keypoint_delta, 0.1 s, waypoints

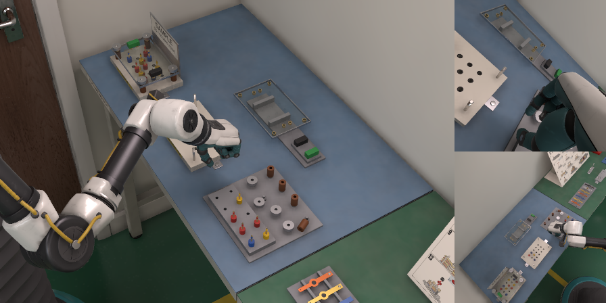R -28 1057 952, 1 100 0, 78 0 63, 10, tips 15 29 124, 15 65 125, 7 43 74, -10 41 66, -22 39 59. Base. Camera 1145, 0 74 68, 100 1 0

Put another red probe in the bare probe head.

R523500421504500504496500500t500501500i500500500m500500499r500500500l500500500 B500500500
